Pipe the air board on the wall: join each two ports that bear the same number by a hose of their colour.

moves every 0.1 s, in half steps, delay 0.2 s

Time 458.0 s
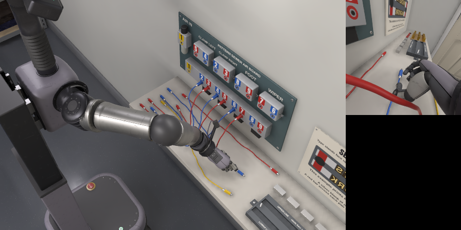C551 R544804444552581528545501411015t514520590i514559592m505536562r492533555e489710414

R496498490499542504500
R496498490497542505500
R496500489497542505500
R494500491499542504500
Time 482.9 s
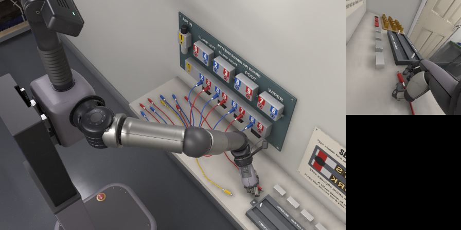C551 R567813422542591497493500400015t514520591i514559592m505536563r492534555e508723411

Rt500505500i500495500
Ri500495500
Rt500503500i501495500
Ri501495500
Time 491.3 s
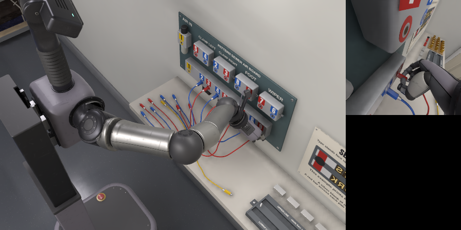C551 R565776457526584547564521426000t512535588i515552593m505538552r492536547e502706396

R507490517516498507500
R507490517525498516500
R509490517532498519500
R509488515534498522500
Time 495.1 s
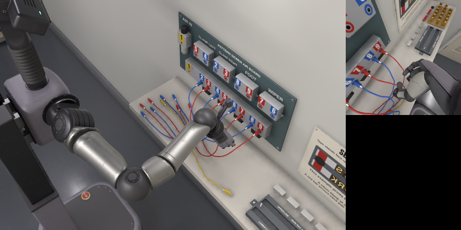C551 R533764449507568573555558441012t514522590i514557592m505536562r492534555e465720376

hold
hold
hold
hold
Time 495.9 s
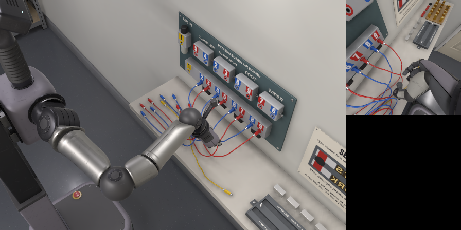C551 R525765450507568573555558441012t514522590i514557592m505536562r492534555e456720377

R478496526497492494500t501506498i501494498m500500499
R458494552496482489500t500502500i500498500m500500501
R444494573493476485500t501508497i502492497m500500499r500500499
R431498591493470481500t500499501i500501501m500500501r500500501
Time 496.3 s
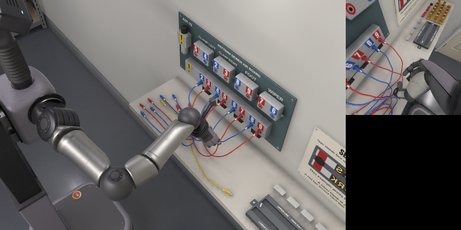C551 R524765451506568573557558441009t514524590i515555591m505536562r492534555e456720377

R426500600492466479500t500498501
R425508603492466479500i499504502r500500501
R427512602492466479500
R429520602492466479500
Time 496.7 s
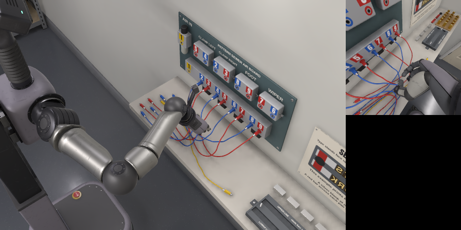C551 R512764467501571570573547451007t515526590i515553591m505536563r492534556e461714382

R433526603492464479500
R437534603492466479500
R440542600492466479500
R446552599494466479500e539488607
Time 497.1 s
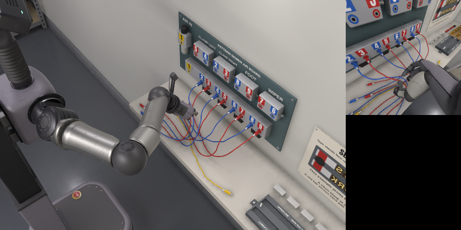C551 R501768482497574567585537463008t514524590i515554592m505536563r492534556e466708391

R454560595494466479500e536506609
R465570591492466479500e531520608
R476576585492468479500
R493584574492468479500
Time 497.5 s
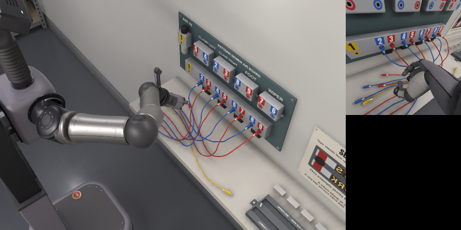C551 R492776499494578563595524480008t514524590i515554592m505536563r492534556e473704409

R511588561495468481500
R536586542495468481500
R559580524493470481500
R576566503493474483500
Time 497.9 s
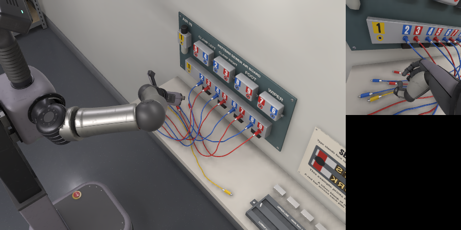C551 R491792513491582557599510500008t514524590i515554592m505536563r492534556e477712428

R581550488496480487500
R572532481498488490500
R554518482499494494500
R529506489
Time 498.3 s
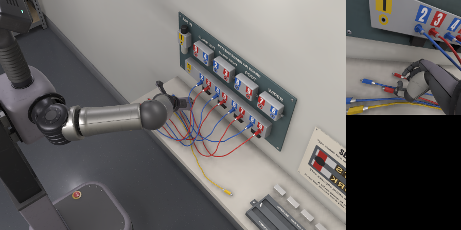C551 R502803514491584553599502514008t514524590i515554592m505536563r492534556e477717431

hold
R502498500
hold
hold
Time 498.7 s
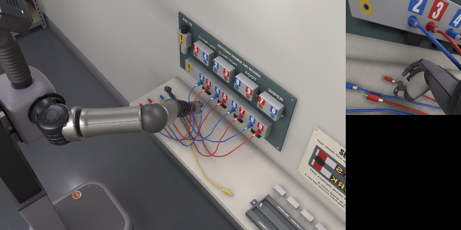C551 R509805512491585552599500516008t514524590i515554592m505536563r492534556e478719430

hold
R495508515500502500500
R493518530
R491528540500504500500
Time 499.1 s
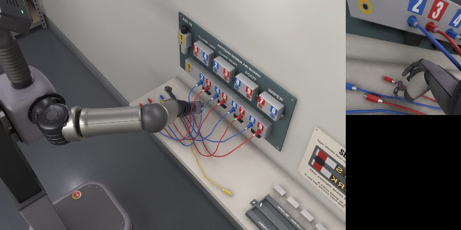C551 R509805512491585552599500516008t514524590i515554592m505536563r492534556e478719430

R493530540
R493530528
R496528513
hold
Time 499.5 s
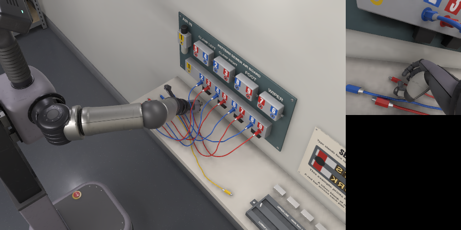C551 R508810518492585552599500515008t514524590i515554592m505536563r492534556e477722436

R498508500
hold
Rt500504500i500496500
Rt500505500i500495500
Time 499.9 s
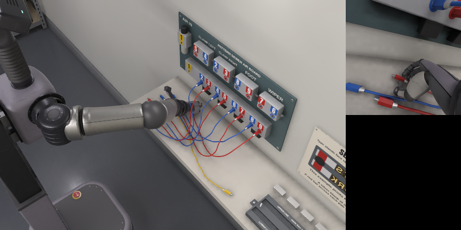C551 R508813519492585553599500514008t514524590i515554592m505536563r492534556e476726439

Ri500495500
Ri501495500
Rt500497500i500499500
Rt501507496i502491495m500500498r500500498
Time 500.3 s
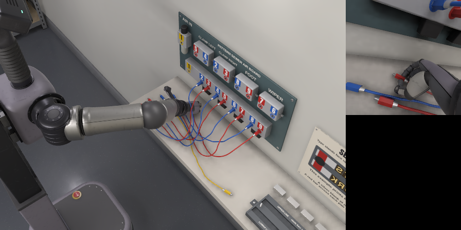C551 R508813519492585553599500514002t515528591i515550592m505536563r492534556e476726439

Rt502516491i504483489m500500497
Rt503522486i505480484r500500497
Rt502518489i503484489m500500497
Rt502518490i503484490m500500497r500500498
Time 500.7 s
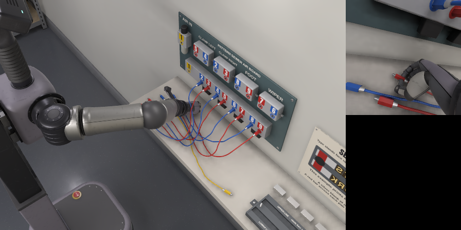C551 R508813519492585553599500514001t515528590i516547590m505536560r492534554e476726439

R498498500t502520488i504483488r500500498
R498494500t503521486i504481486m500500497r500500498
R497490505500498500500r500500498
R492486514500492500500t503520487i504482487m500500497r500500498
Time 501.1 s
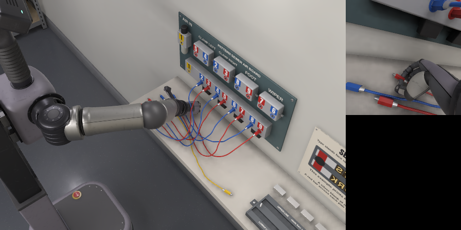C551 R508813519492585553599500514000t515529590i516547591m505537557r492534552e476725439

R486484525500484500500t502515490i503485490r500500498
R480488536500476500500t501511494i502489494m500500498r500501498
R475492545500470500500t501509495i502490495m500501498r500501498
R473496552500466500500
